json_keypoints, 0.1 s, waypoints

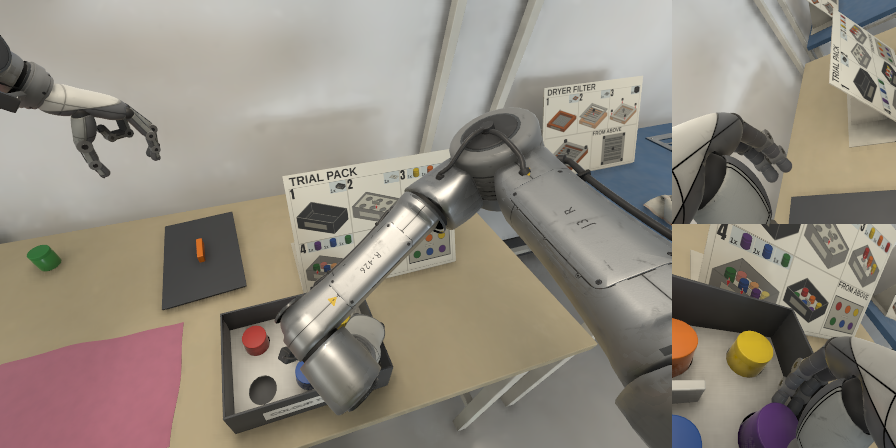R 394 -44 64, 0 0 -100, 91 -42 0, 42, tips 14 21 134, 26 79 136, 7 79 136, -11 47 60. L 635 365 355, 0 0 -100, -74 68 0, 68, tips 12 -9 134, 26 -93 136, 6 -93 136, -11 -43 72. Base. Head -1 44. Camera 138 0 666, 72 -2 -69, -2 -100 0
{"right": {"points": [393.9, -43.5, 184.2, 366.2, -30.5, 64.1, 422.2, -56.5, 64.2], "thumb": [13.7, 21.0, 133.8], "index": [26.3, 78.6, 135.7], "middle": [7.1, 79.1, 135.7], "ring": [-10.6, 46.5, 60.4]}, "left": {"points": [634.7, 365.3, 475.1, 602.2, 394.8, 355.0, 667.0, 335.3, 355.1], "thumb": [11.8, -8.9, 133.9], "index": [26.2, -93.1, 135.8], "middle": [6.4, -92.9, 135.8], "ring": [-10.6, -43.0, 71.6]}, "base": [0.0, 0.0, 0.000], "head": [-0.024, 0.764]}

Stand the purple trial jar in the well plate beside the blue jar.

{"right": {"points": [394.5, -42.8, 193.6, 365.4, -29.5, 73.7, 423.0, -55.8, 73.5], "thumb": [13.9, 21.2, 133.8], "index": [26.2, 80.2, 135.6], "middle": [7.0, 80.8, 135.6], "ring": [-10.6, 45.9, 60.5]}, "left": {"points": [645.2, 433.7, 432.9, 608.2, 456.4, 312.7, 682.7, 409.7, 313.1], "thumb": [11.3, -9.0, 133.8], "index": [26.1, -93.2, 135.8], "middle": [6.4, -93.1, 135.8]}, "base": [0.1, 0.7, -0.001]}
